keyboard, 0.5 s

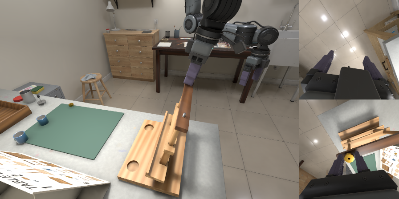R 128 214 437, -22 97 7, -45 -4 -89, 37. L 488 344 659, 0 100 0, -87 0 -49, 94. Base. Camera 513, -2 56 83, 100 4 0

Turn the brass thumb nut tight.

R> w1 i13 q59 l4
